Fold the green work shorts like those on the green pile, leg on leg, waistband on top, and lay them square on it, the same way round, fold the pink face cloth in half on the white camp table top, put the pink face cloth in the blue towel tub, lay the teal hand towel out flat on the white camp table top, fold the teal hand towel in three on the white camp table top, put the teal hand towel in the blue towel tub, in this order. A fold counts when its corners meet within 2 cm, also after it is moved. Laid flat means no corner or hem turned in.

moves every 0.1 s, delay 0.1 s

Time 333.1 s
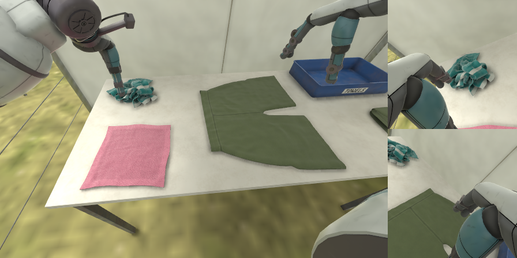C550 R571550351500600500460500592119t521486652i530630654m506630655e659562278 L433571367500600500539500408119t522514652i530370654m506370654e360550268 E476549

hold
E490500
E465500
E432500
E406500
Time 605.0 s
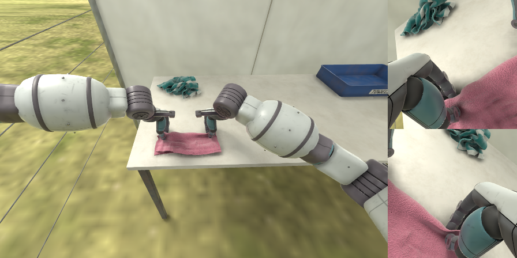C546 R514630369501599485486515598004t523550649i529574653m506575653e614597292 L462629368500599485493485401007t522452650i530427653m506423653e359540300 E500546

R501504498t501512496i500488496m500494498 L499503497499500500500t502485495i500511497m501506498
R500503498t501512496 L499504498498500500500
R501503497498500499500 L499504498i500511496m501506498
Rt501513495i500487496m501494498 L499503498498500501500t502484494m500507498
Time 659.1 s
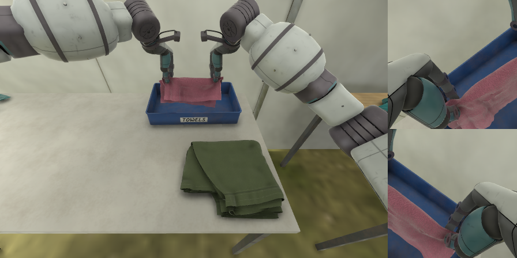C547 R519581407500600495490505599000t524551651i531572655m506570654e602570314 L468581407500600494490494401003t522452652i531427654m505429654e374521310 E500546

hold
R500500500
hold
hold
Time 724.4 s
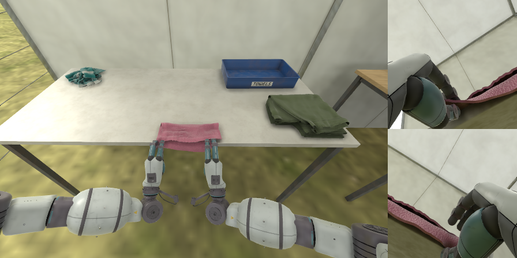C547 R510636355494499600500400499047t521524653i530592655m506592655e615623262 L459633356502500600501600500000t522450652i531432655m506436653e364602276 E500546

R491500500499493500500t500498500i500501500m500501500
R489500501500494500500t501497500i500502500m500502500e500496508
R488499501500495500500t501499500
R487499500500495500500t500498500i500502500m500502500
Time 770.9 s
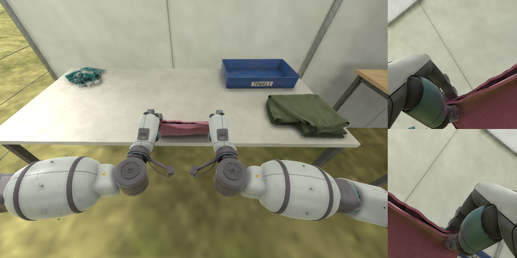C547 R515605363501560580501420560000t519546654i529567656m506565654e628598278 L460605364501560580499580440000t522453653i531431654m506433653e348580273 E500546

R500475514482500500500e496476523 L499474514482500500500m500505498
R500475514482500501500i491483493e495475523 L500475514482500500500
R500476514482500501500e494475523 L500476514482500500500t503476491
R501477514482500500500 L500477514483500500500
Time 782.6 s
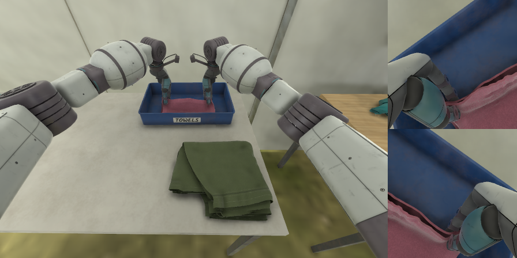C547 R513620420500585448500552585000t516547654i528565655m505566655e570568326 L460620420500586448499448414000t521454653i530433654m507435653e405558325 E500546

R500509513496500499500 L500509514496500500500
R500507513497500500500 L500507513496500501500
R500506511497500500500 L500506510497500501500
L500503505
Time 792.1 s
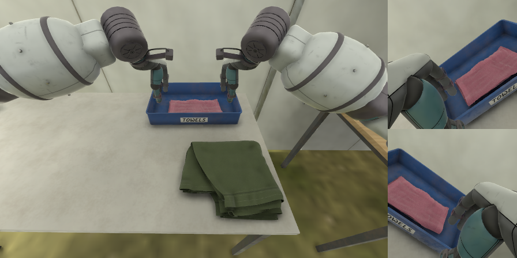C547 R527581378500600500492500600050t521523653i530593655m506593655e626565299 L465581379500600500490500400050t521477653i530407655m505407654e360546300 E500546

L500500500 B499517500
B499519500
B499520500
B499521500
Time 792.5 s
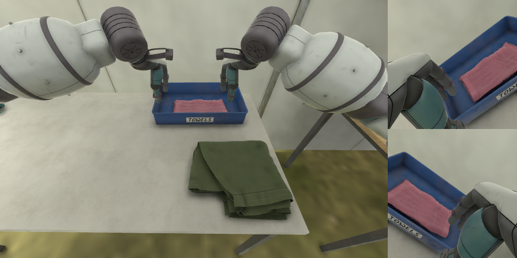C547 R527581378500600500492500600050t521523653i530593655m506593655e625565299 L465581379500600500490500400050t521477653i530407655m505407654e360546300 E500546

B499522500
B499523500
B499524500
B499525500
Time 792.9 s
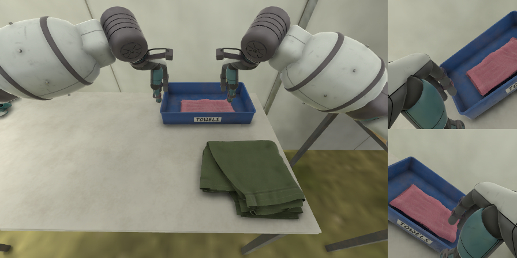C547 R527581378500600500492500600050t521523653i530593655m506593655e624565299 L465581379500600500490500400050t521477653i530407655m505407654e358546300 E500546

B499527500
B499528500
B499528500
B499529500
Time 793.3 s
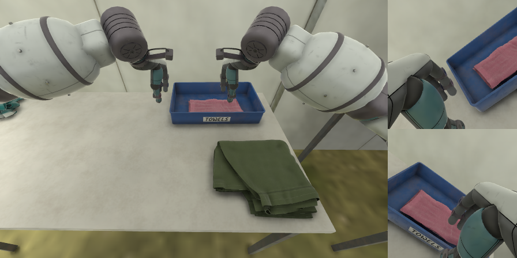C547 R527581378500600500492500600050t521523653i530593655m506593655e625565299 L465581379500600500490500400050t521477653i530407655m505407654e360546300 E500546

B499530500
B499531500
B499532500
B498533500
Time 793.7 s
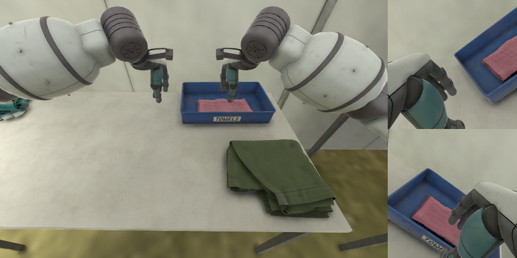C547 R527581378500600500492500600050t521523653i530593655m506593655e625565299 L465581379500600500490500400050t521477653i530407655m505407654e360546300 E500546

B498534500
B499534500
B499535500
B498536500
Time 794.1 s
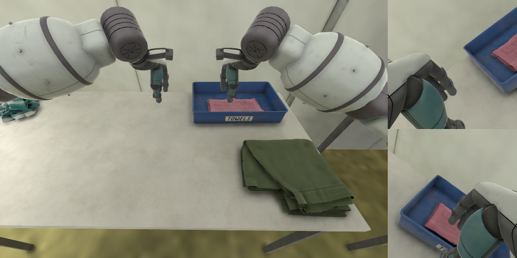C546 R527581378500600500492500600050t521523653i530593655m506593655e626565299 L465581379500600500490500400050t521477653i530407655m505407654e360546300 E500546

B498536500
B499537500
B499538500
B498538500
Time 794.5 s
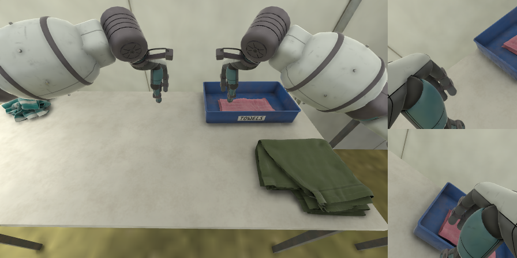C547 R527581378500600500492500600050t521523653i530593655m506593655e626565299 L465581379500600500490500400050t521477653i530407655m505407654e360546300 E500546

B498539500
B498539500
B499540499
B499540500
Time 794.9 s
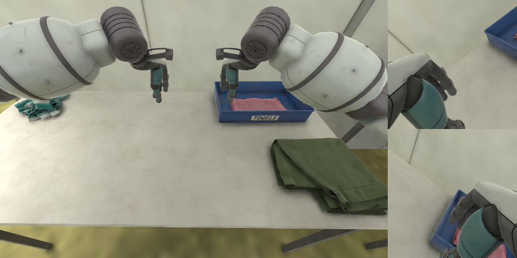C547 R527581378500600500492500600050t521523653i530593655m506593655e626565299 L465581379500600500490500400050t521477653i530407655m505407654e360546300 E500546

B498541500
B498541500
B498541500
B498541500
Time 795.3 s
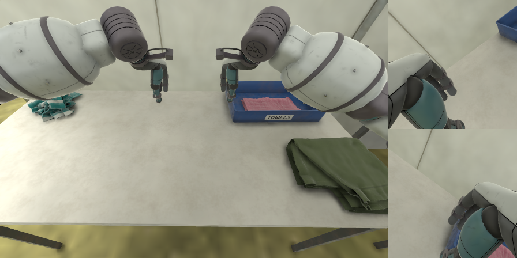C547 R527581378500600500492500600050t521523653i530593655m506593655e626565299 L465581379500600500490500400050t521477653i530407655m505407654e360546300 E500546

B498542500
B499542500
B499542500
B498542500
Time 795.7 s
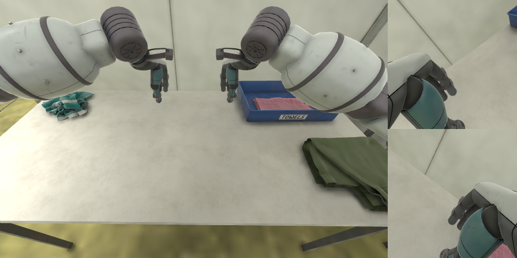C547 R527581378500600500492500600050t521523653i530593655m506593655e625565299 L465581379500600500490500400050t521477653i530407655m505407654e360546300 E500546

B498543500
B498543500
B498542500
B498542500
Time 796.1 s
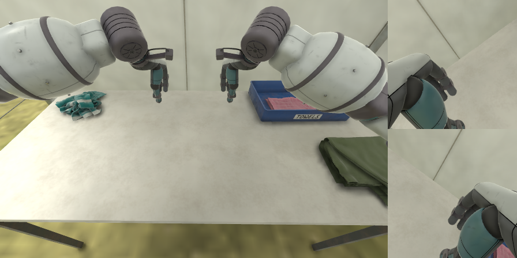C547 R527581378500600500492500600050t521523653i530593655m506593655e625565299 L465581379500600500490500400050t521477653i530407655m505407654e360546300 E500546

B498542500
B498542500
B499542500
B499542500
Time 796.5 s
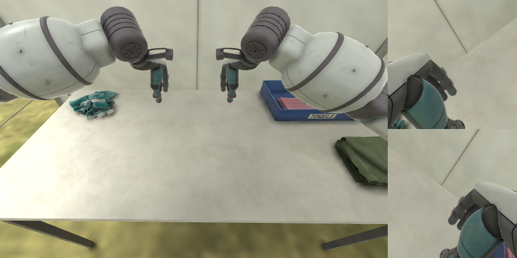C547 R527581378500600500492500600050t521523653i530593655m506593655e625565299 L465581379500600500490500400050t521477653i530407655m505407654e360546300 E500546

B498541500
B498541500
B498541500
B498541499
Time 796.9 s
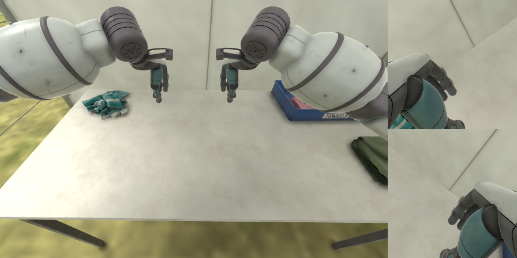C547 R527581378500600500492500600050t521523653i530593655m506593655e626565299 L465581379500600500490500400050t521477653i530407655m505407654e360546300 E500546

B498540500
B499540500
B499539500
B498538500
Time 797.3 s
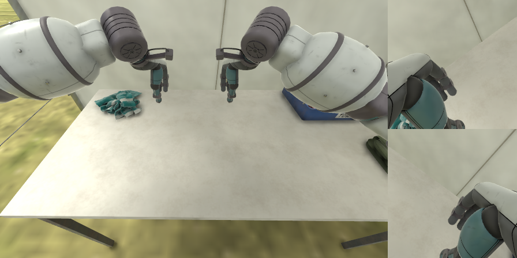C547 R527581378500600500492500600050t521523653i530593655m506593655e626565299 L465581379500600500490500400050t521477653i530407655m505407654e360546300 E500546

B498538500
B498538500
B499537500
B499536500
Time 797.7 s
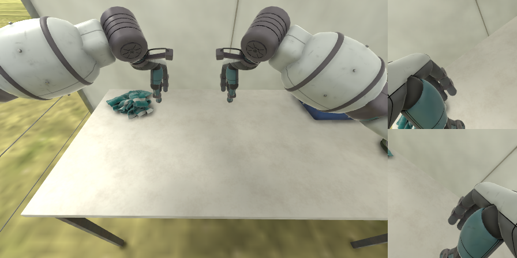C547 R527581378500600500492500600050t521523653i530593655m506593655e625565299 L465581379500600500490500400050t521477653i530407655m505407654e360546300 E500546

B499536500
B498535500
B498534500
B499533500
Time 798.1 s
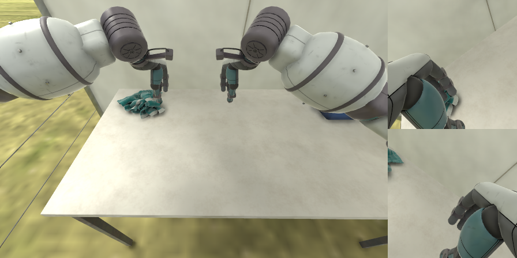C547 R527581378500600500492500600050t521523653i530593655m506593655e626565299 L465581378500600500490500400050t521477653i530407655m505407654e360546300 E500546

B499533500
B499532500
B498531500
B499530500
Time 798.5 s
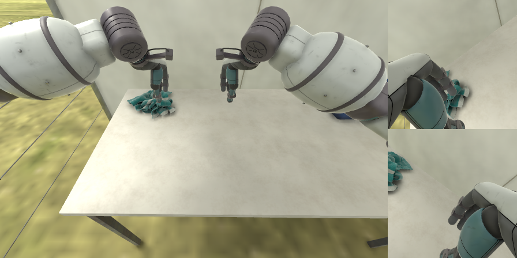C547 R527581378500600500492500600050t521523653i530593655m506593655e626565299 L465581379500600500490500400050t521477653i530407655m505407654e360546300 E500546

B499529500
B499528500
B499527500
B499526500
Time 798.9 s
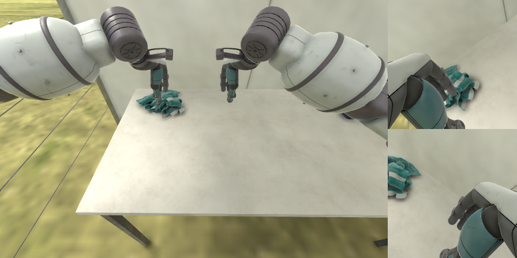C547 R527581378500600500492500600050t521523653i530593655m506593655e626565299 L465581379500600500490500400050t521477653i530407655m505407654e360546300 E500546

B499525500
B499524500
B499523500
B499521500
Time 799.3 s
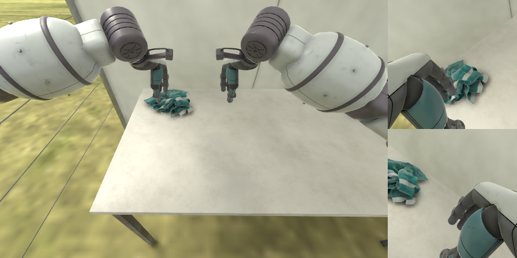C547 R527581378500600500492500600050t521523653i530593655m506593655e626565299 L465581379500600500490500400050t521477653i530407655m505407654e360546300 E500546

B499520500
B499519500
B499519500
B499518500
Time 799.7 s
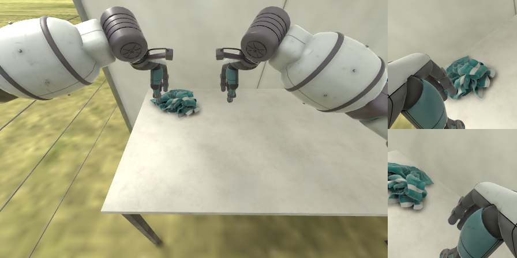C547 R527581378500600500492500600050t521523653i530593655m506593655e626565299 L465581379500600500490500400050t521477653i530407655m505407654e360546300 E500546

B499516500
B500514500
B500513500
B499512499
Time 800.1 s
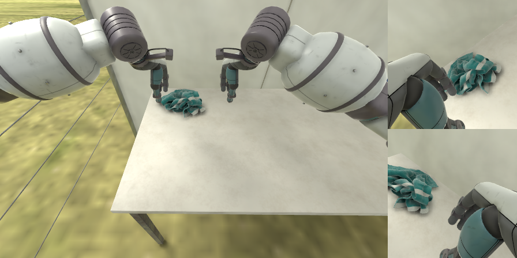C547 R527581378500600500492500600050t521523653i530593655m506593655e626565299 L465581379500600500490500400050t521477653i530407655m505407654e360546300 E500546

B499511500
B500510500
B500509500
B500508500
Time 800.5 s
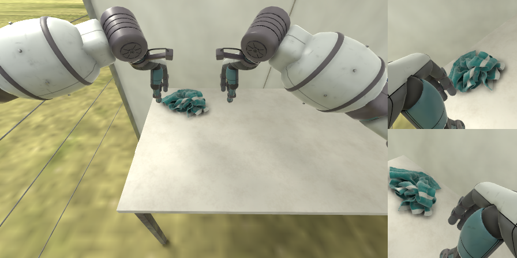C546 R527581378500600500492500600050t521523653i530593655m506593655e626565299 L465581379500600500490500400050t521477653i530407655m505407654e360546300 E500546

B500506500
B500504500
B499503500
hold
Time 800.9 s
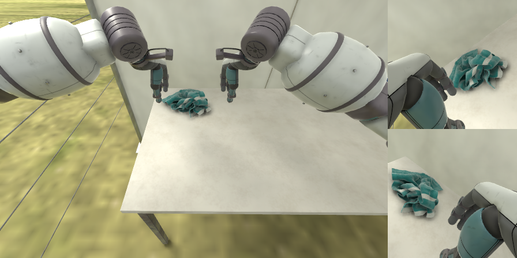C547 R527581378500600500492500600050t521523653i530593655m506593655e626565299 L465581379500600500490500400050t521477653i530407655m505407654e360546300 E500546

B500501500
hold
hold
hold
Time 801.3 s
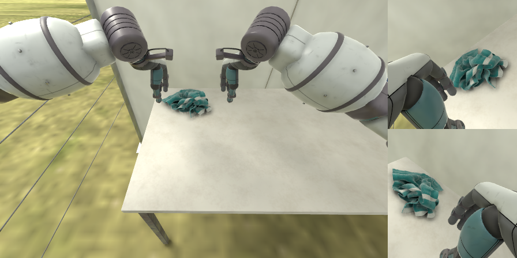C547 R527581378500600500492500600050t521523653i530593655m506593655e626565299 L465581379500600500490500400050t521477653i530407655m505407654e360546300 E500546

hold
hold
R502500500 L500500500501497498500
R505499501500499500500 L500501500502495496500
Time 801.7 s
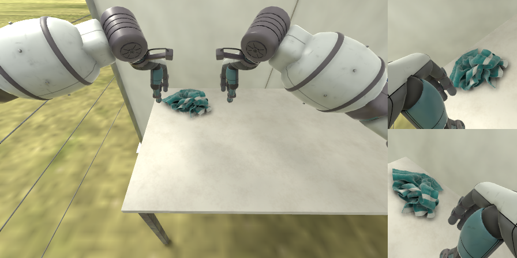C547 R527581378500600500492500600050t521523653i530593655m506593655e626565299 L465581379500600500490500400050t521477653i530407655m505407654e360546300 E500546

R507499501 L499501499502493495500
R507498500500499500500 L500501499503492495500
R507498500500499500500 L501502500503491494500
R508498500500498500500 L501504500503490494500
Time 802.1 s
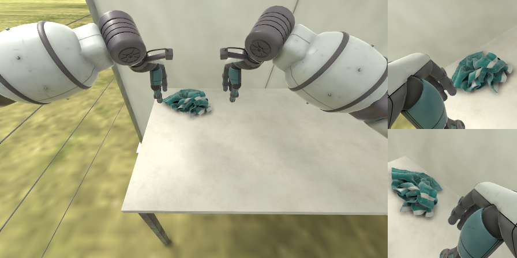C547 R530581378500600500491500600050t521523653i530593655m506593655e627565298 L465581379507600504500504400050t521477653i530407655m505407654e359548298 E500546

R509499501 L502505501504490493500
R510499501500499500500 L503506501504489493500t500499500i500501500m500501500
R511499501500498500500 L503506501504489492500t501497500i500503500
R511498500 L505508501505488492500t500499500i500502500e501510499
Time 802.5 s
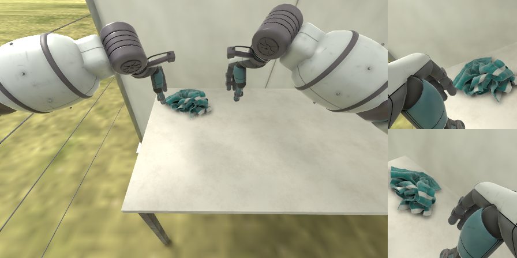C547 R534580378500600500489500599050t521523653i530593655m506593655e630565295 L466583379516598511516508402050t521477653i530407655m505407654e358552297 E500546

R511498500500498500500 L505509502505487492500t500498500i500502500m500501500
R511498501500498500500 L506511502504487492500
R512499501500498500500 L507513503504487491500
R512498501 L508513503505487491500m500501500
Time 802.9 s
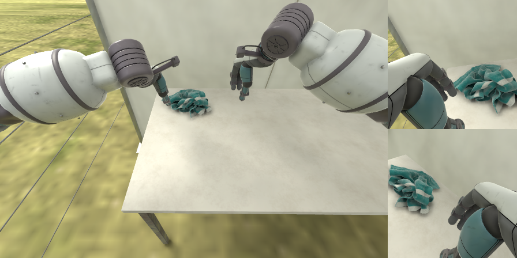C547 R538580379500600500486500599050t521523653i530593655m506593655e633564292 L469587380525595521535511407046t521475653i530409655m506408654e359557297 E500546

R512498501500498500500 L508514504505487491500
R511498501 L509515504505487491500m500501500
R511498501500498500500 L509517505505487492500t500498500i500502500e513518506
R512498501500498500500 L510518505505486492500t500495499i500505499m500502499e515518507
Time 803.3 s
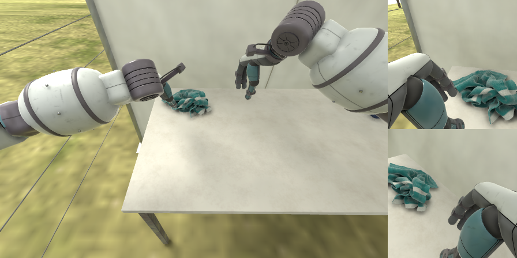C547 R543579379500600500483500599050t521523653i530593655m506593655e636563289 L472592382533589533554511417045t521475653i530410655m506409654e363566299 E500546

R512498501500498500500 L511518506505487491500t500501500i500501500m501500500
R512498501 L511517506505487491500t500497500i500502500m500502500
R511499500500498500500 L511518506504487492500t500501501i500498501m500501501
R511498500 L511519507504487492500i500499500
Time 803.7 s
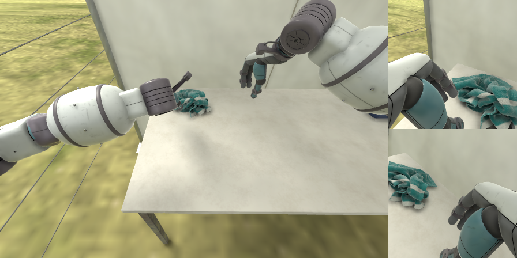C547 R548578379500600500480500598050t521523653i530593655m506593655e639563286 L477599385536581545570508429042t521473653i530412655m506410654e370575301 E500546

R510498501500498500500 L510518507505488493500e519520505
R509498501 L510518507505489493500m500501500e518518505
R509498500500499500500e506495494 L510517508504491494500
R509499500500499500500 L510517509502493495500t500499500i500501500
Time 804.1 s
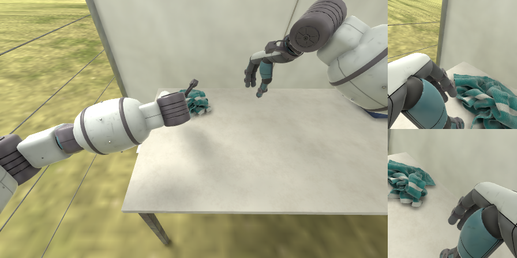C547 R553577380500600500478500597050t521523653i530593655m506593655e641562284 L481606389536574557582503444041t521473653i530411655m506411655e378583303 E500546

R509498501500498500500 L510518512501496497500
R508500501 L510522516
R506499501 L510520518
R505500500500499500500 L509518516e512505505
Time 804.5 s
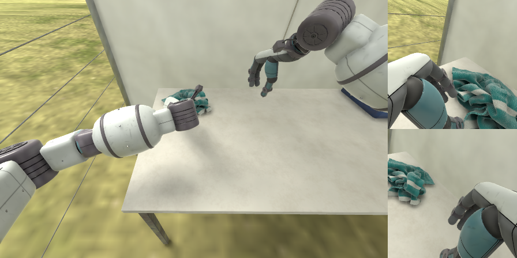C547 R556576380500600500476500597050t521523653i530593655m506593655e643560281 L486614394536571560586500449040t521472653i530412655m506412655e385589304 E500546

R503499500 L505511509e507501504
hold
hold
hold
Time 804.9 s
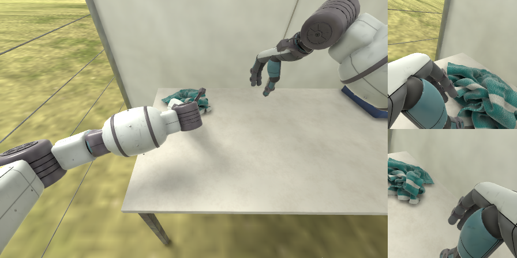C547 R558576380500600500475500597050t521523653i530593655m506593655e644560280 L488619399536571560586500449040t521472653i530412655m506412655e388590305 E500546

hold
hold
R500501500 L500501501
R500501500
hold
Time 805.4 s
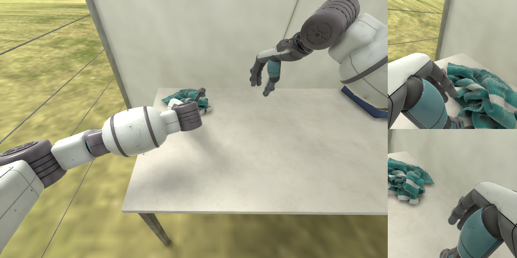C547 R558576380500600500475500597050t521523653i530593655m506593655e644560280 L488619399536571560586500449040t521472653i530412655m506412655e388590305 E500546

hold
L503505504
L505509507
L506511508t500499500i500501500m500501500
L505510508
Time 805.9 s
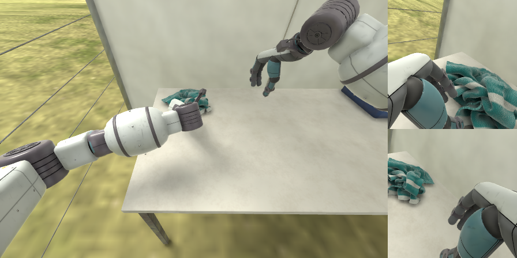C547 R558576380500600500475500597050t521523653i530593655m506593655e644560280 L489621400536571560586500449040t521472653i530412655m506412655e390591306 E500546

L505510508
R500500500 L505508507
L504506505501499501500
L503505504e505499503
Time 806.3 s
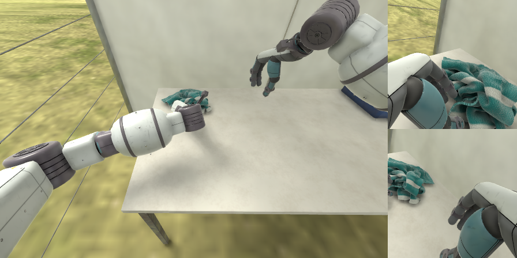C547 R558576380500600500475500597050t521523653i530593655m506593655e644560280 L491625404536571560586500449038t522471653i530413655m506413655e393593306 E500546

L502504503t500499500i500501500m500501500
L502502502
hold
hold
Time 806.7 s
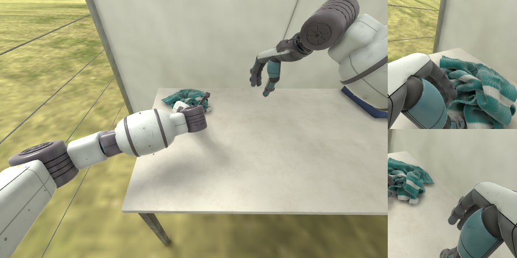C547 R558576380500600500475500597050t521523653i530593655m506593655e644560280 L492627405535571561586501450037t522471653i530414655m506413655e395593307 E500546

Lt500498500i500501500m500502500
Lt500497500m500501500
Lt500492498i500504499m500503499
L501500500t500497500i500502500m500503500
Lt500496499i500502499m500502499
Lt501492498i500505499m500503499
